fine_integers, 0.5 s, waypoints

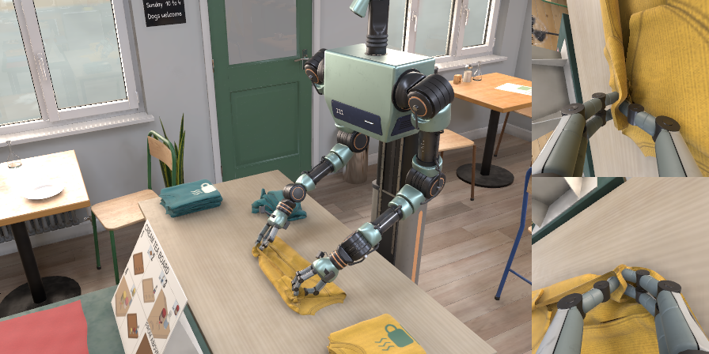R 392 -176 31, 74 13 -66, -20 -89 -41, 2, tips 0 -10 143, 12 9 145, -12 9 145. L 432 106 33, 71 -32 -63, -58 25 -78, 0, tips 0 6 143, 12 -9 145, -12 -8 145. Base. Camera 1162 1114 1035, -48 -77 -43, -84 54 -4
39237,-17631,3143,-25656,5097,-11017,194,0,-979,14332,1152,947,14479,-1152,901,14466,43245,10584,3345,-13588,20737,-10023,0,0,567,14256,1151,-863,14535,-1152,-781,14490,0,0,0

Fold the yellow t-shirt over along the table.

39130,-18399,3571,-25654,5104,-11018,3801,0,-2681,14582,1152,2516,14638,-1152,3115,14682,43253,10591,3344,-13584,20737,-10018,0,0,-1125,13289,1151,628,13878,-1152,726,13769,1,4,3
